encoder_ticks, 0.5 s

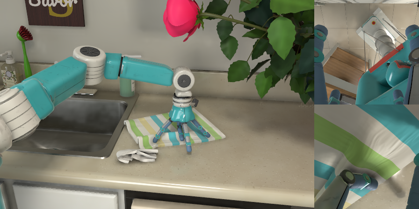R joints 76 69 127 73 76 78 -96, 60 -783 3, -7 5 -100, -89 44 9, 73, tips 0 11 109, 93 0 112, 0 98 106, -88 0 115. L joints 145 31 -90 85 -34 88 -10, 287 -41 327, 0 0 -100, 0 -100 0, 126, tips 0 73 123, 73 0 123, 0 -73 123, -73 0 123. Torso joints 437. Camera -657 -147 578, 73 -54 -42, -60 -80 0
2918,2837,3488,2873,2911,2935,951,73,0,11,109,93,0,112,0,98,106,-88,0,115,3702,2399,1027,3019,1657,3048,1935,126,0,73,123,73,0,123,0,-73,123,-73,0,123,437

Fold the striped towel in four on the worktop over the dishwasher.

2980,2762,3447,3053,2937,2926,1063,73,0,11,109,93,0,111,0,98,106,-86,0,116,3702,2398,1027,3018,1657,3049,1935,126,0,73,123,73,0,123,0,-73,123,-73,0,123,437
